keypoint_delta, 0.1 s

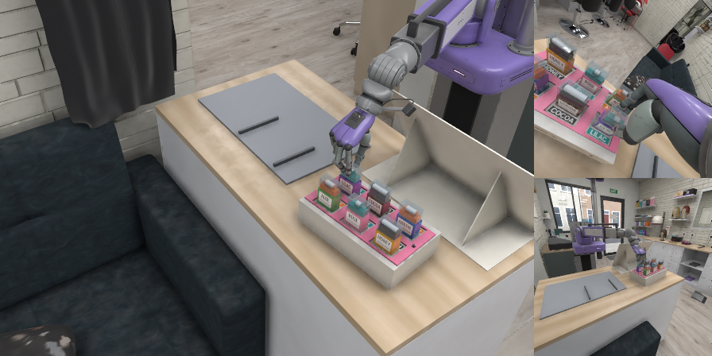R 205 839 1014, 3 100 -3, -76 0 -65, 20, tips 15 28 122, 24 63 123, 7 64 123, -8 29 66, -17 31 59. Base. Camera 1869, 1 65 76, 100 -1 0

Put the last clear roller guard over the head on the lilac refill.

R504503496481500497504500516t501509497i499496499m500496499r500500498l501500501 B500500500
